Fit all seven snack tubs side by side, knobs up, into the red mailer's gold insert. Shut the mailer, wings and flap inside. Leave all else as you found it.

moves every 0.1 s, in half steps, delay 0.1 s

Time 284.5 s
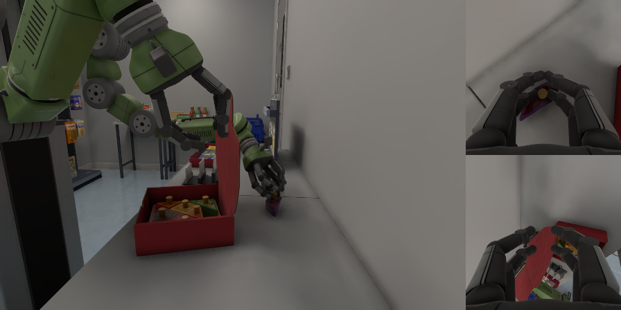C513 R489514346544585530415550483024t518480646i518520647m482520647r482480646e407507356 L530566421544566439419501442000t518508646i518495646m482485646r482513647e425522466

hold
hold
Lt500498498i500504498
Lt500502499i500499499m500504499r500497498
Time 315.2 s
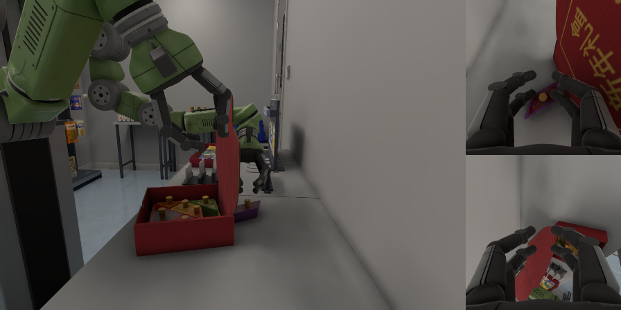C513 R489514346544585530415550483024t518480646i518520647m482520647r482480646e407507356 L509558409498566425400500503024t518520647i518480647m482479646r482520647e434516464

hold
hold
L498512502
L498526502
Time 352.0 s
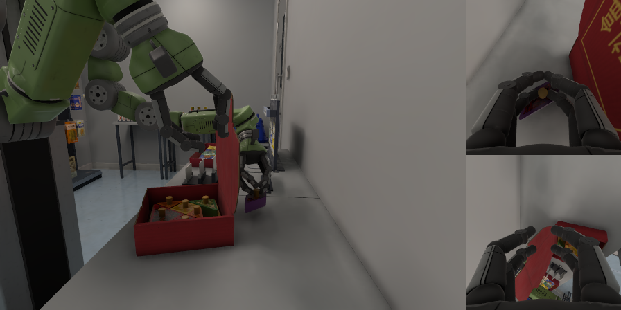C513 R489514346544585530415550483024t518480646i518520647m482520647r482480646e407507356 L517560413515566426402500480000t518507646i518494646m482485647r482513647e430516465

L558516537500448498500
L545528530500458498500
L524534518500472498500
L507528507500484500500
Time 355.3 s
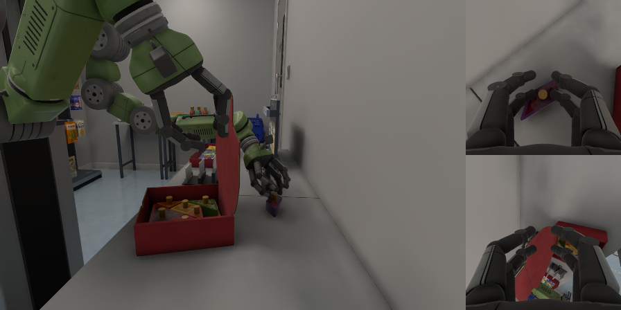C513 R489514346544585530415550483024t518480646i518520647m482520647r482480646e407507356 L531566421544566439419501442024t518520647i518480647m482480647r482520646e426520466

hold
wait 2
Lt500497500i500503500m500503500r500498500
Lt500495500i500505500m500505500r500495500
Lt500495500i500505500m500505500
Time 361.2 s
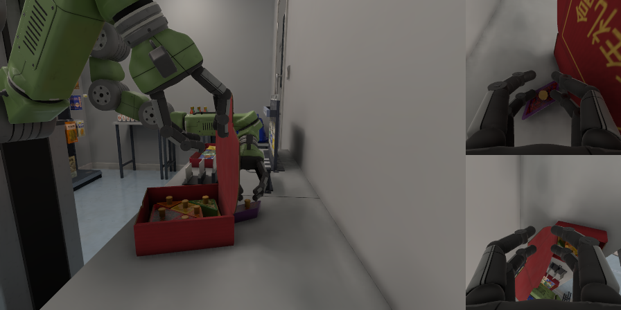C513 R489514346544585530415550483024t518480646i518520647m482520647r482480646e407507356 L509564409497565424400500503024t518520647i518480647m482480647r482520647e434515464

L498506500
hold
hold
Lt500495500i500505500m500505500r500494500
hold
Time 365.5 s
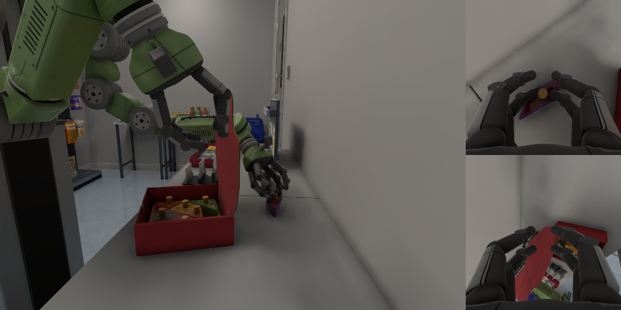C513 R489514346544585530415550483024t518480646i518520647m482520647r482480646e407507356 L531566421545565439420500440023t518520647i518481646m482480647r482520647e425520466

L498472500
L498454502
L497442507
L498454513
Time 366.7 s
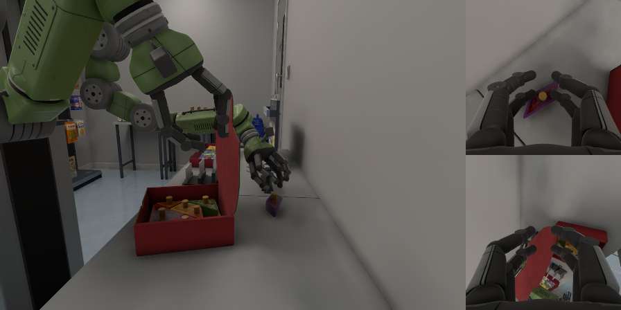C513 R489514346544585530415550483024t518480646i518520647m482520647r482480646e407507356 L531560421543566439418500442024t518520646i518480646m482480647r482520647e426517466

L498506500
L498520500
L498530500
L498532500
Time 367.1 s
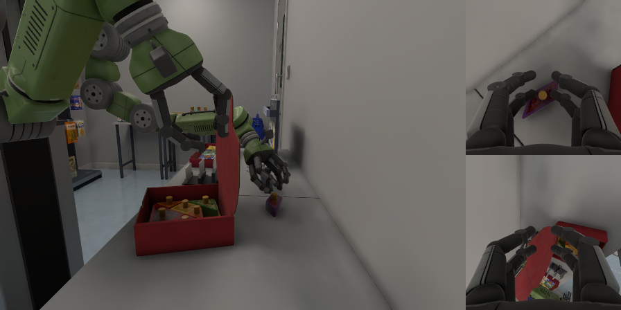C513 R489514346544585530415550483024t518480646i518520647m482520647r482480646e407507356 L530562421543566439419500442024t518520646i518480646m482480647r482520647e426518466

L498522500
L498510500
hold
hold
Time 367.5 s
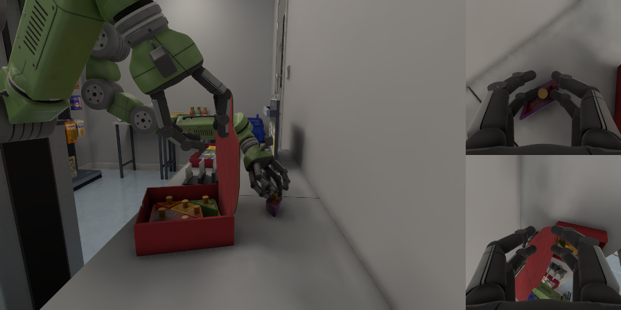C513 R489514346544585530415550483024t518480646i518520647m482520647r482480646e407507356 L530566421544566439419500442024t518520646i518480646m482480647r482520647e426519466

Lt500495500i500505500m500505500r500495500
hold
Lt500495500m500505500r500495500
Lt500495500i500505500m500505500r500495500
Lt500495500i500505500m500505500r500495500
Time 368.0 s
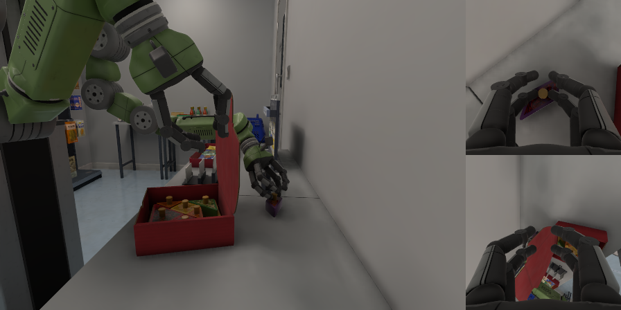C513 R489514346544585530415550483024t518480646i518520647m482520647r482480646e407507356 L530566421544566439419500442014t518515646i518485646m482484647r482516647e426519466

Lt500495500i500505500m500501500r500499500
Lt500495500i500505500m500500499
Lt500495500i500505500m500500499r500500499
Lt500495500i500505500
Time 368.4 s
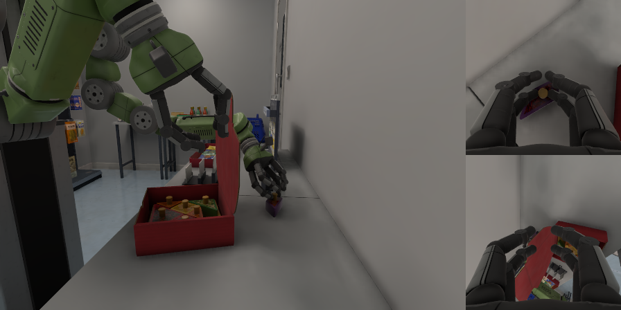C513 R489514346544585530415550483024t518480646i518520647m482520647r482480646e407507356 L530566421544566439419500442004t518509647i518490647m482484647r482515647e426519466

Lt500498500i500503500r500498500
Lt500498498i500505497m500506498r500493498
Lt500496497i500508496m500509497r500490497
L498490500500502500500m500509497
L496476499500506500500t500497499i500504498m500506498r500494498
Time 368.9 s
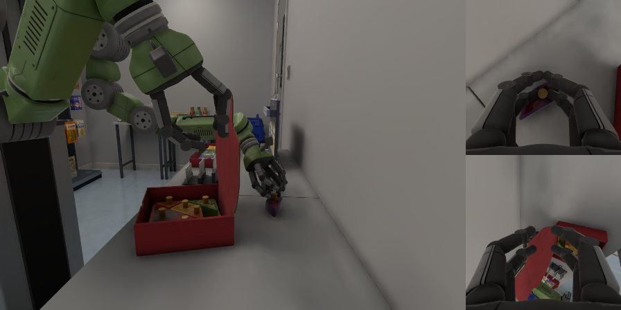C513 R489514346544585530415550483024t518480646i518520647m482520647r482480646e407507356 L530566421544566439419500442000t518506646i518494646m482485646r482514647e426519466

L484466493500516498500
L470466484500526498500
L459476478500534500500
L454484475498538500500
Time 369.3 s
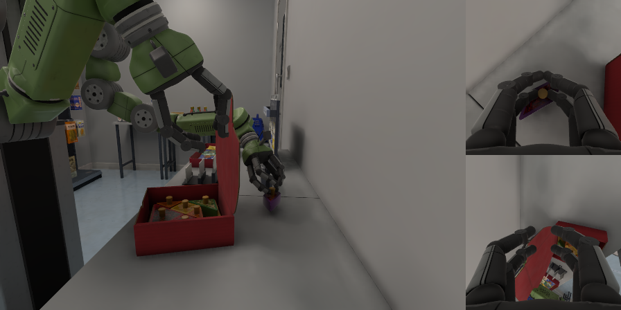C513 R489514346544585530415550483024t518480646i518520647m482520647r482480646e407507356 L527561419537566435413501451000t518506646i518494646m482485646r482513647e427518466

L452494473498540502500i500504499
L451498471500540502500t500498499
L451506471500538500500
L451518471500538500500i500504498
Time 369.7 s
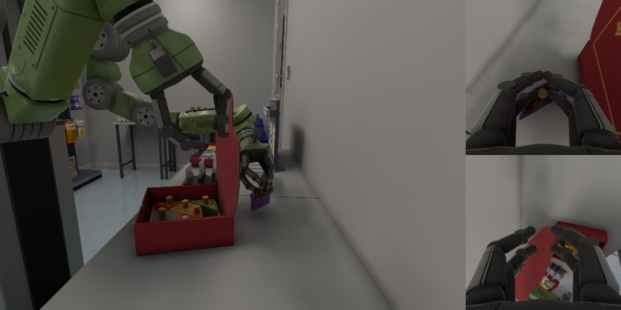C513 R489514346544585530415550483024t518480646i518520647m482520647r482480646e407507356 L517559413518566427403500476000t518506646i518493646m482485646r482513647e429516465

L461526477500532500500
L477530488500522500500
L489524496500512500500
L496512501
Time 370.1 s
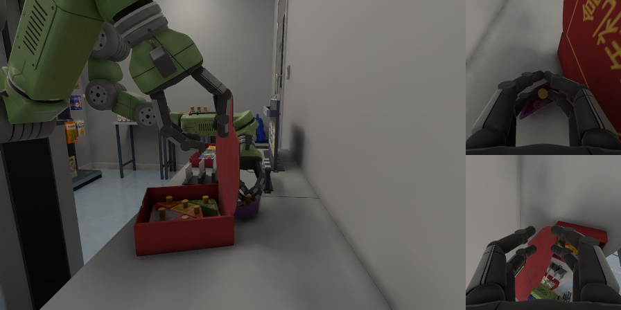C513 R489514346544585530415550483024t518480646i518520647m482520647r482480646e407507356 L509564409502566425400500498000t518507646i518494646m482485646r482513647e432516464

hold
hold
hold
hold
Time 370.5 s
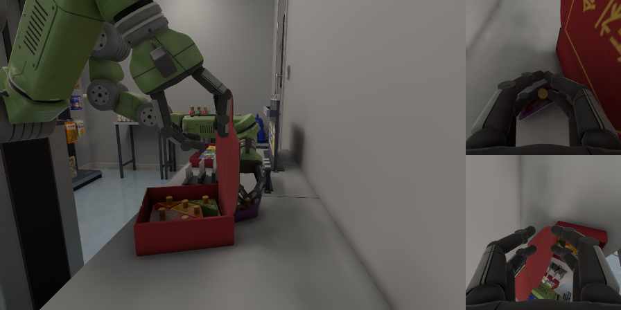C513 R489514346544585530415550483024t518480646i518520647m482520647r482480646e407507356 L509566409500566425400500500000t518507646i518494646m482485646r482513647e432516464

Li500503499
hold
hold
Lt500499499i500502498r500495498
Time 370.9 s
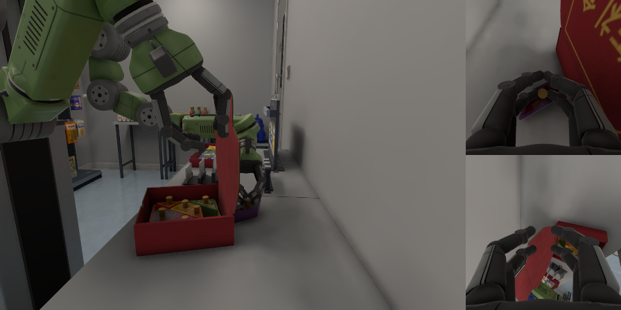C513 R489514346544585530415550483024t518480646i518520647m482520647r482480646e407507356 L509566409500566425400500500000t518506646i518493646m482485646r482513647e432516464

Lt500505500i500495500m500501499r500500499
Lt500512501i500488501m500496500r500505500
Lt500513501i500487501m500495500r500506500
Lm500495500r500506500
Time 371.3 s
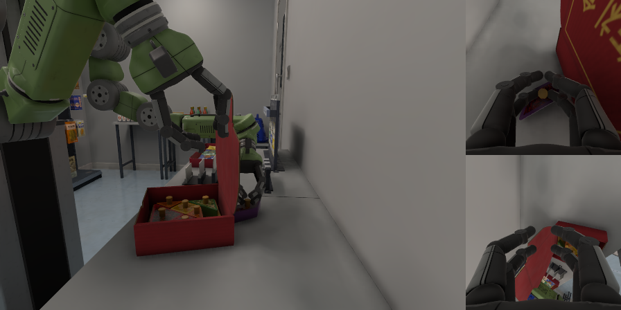C513 R489514346544585530415550483024t518480646i518520647m482520647r482480646e407507356 L509566409500566425400500500006t518511646i518490646m482484646r482515646e432516464

Lr500503500
Lt500501500m500499500
L498500500
L498492500
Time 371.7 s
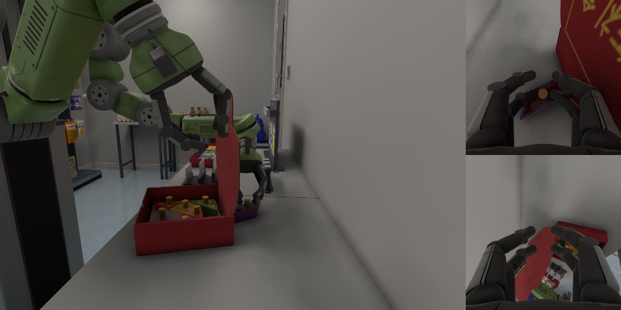C513 R489514346544585530415550483024t518480646i518520647m482520647r482480646e407507356 L509566409500566425400500500025t518520647i518480647m482480646r482520647e432516464

L498476500
L498460502498500500500
L499450506494502501500
L502460510494504501500
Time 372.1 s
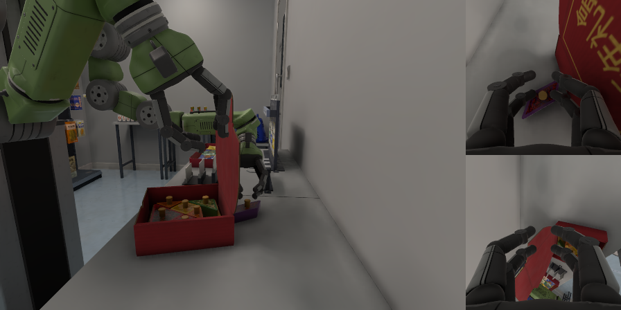C513 R489514346544585530415550483024t518480646i518520647m482520647r482480646e407507356 L509561409500565424400500500025t518520647i518480647m482480646r482520647e432515464

L505484513498504500500
L502504508502504500500
L496512493
L493512483502502500500
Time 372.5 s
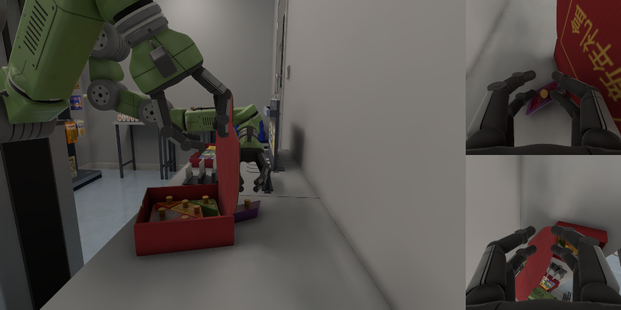C513 R489514346544585530415550483024t518480646i518520647m482520647r482480646e407507356 L510558411498565424400500503025t518520647i518480647m482480646r482520647e434513465

hold
hold
hold
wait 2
L498514502
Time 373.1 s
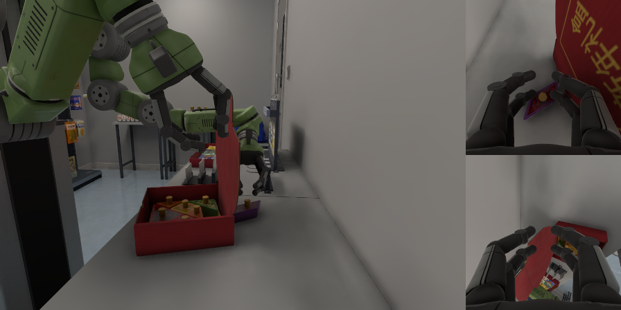C513 R489514346544585530415550483024t518480646i518520647m482520647r482480646e407507356 L509559409497565424400500504025t518520647i518480647m482480646r482520647e434514464

L498528502
L498532502
L498528500
L498518500
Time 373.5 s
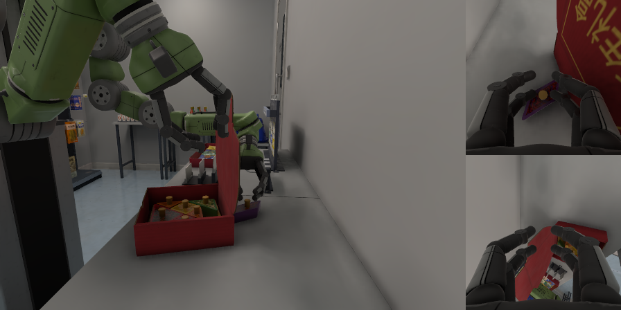C513 R489514346544585530415550483024t518480646i518520647m482520647r482480646e407507356 L509564409497565424400500504025t518520647i518480647m482480646r482520647e434515464

hold
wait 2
Lt500494500i500505500m500504500r500495500
hold
Lt500494500i500505500m500504500r500495500
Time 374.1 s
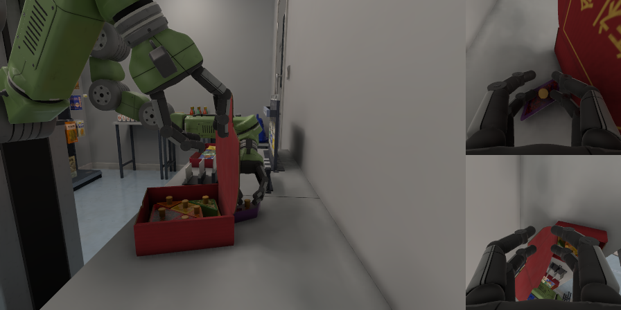C513 R489514346544585530415550483024t518480646i518520647m482520647r482480646e407507356 L509566409497565424400500503023t518519647i518480647m482480646r482519647e434516464

Lt500494500i500505500m500504500r500495500
Lt500494500i500505500m500504500r500495500
Lt500494500i500505500m500502500r500498500
Lt500494500i500505500m500499500r500500499
